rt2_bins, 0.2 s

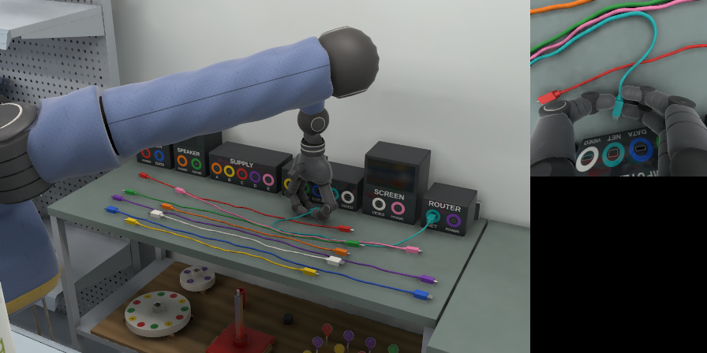R 821 -276 4, 0 0 -100, 11 99 1, 6, tips 0 -15 157, 15 12 159, -15 14 159. Base. Camera -395 -1181 824, 68 60 -42, 65 -76 -2

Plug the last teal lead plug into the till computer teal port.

0 118 126 129 128 128 128 255 128 128 128 128 128 128 128 128 128 128 128 128
